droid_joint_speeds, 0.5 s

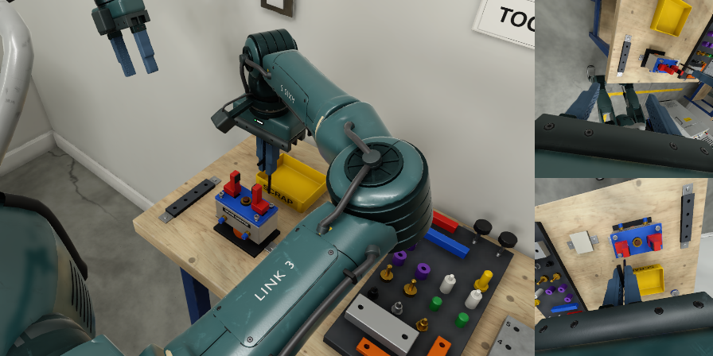R joints 108 11 -103 76 -71 85 61, 502 -12 190, 1 0 -100, -2 100 0, 4. L joints 116 55 -107 77 -51 93 -158, 491 295 262, -9 -44 -89, 1 -90 44, 73. Torso joints 399. Base. Camera 57 -368 707, 56 45 -69, 64 -77 2

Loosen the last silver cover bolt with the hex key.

[0.13, -0.03, -0.23, 0.02, 0.18, -0.15, 2.03, 1.00, 0.00, 0.00, 0.00, 0.00, 0.00, 0.00, 0.00, 0.34, 0.001, 0.000, 0.000, 0.000]
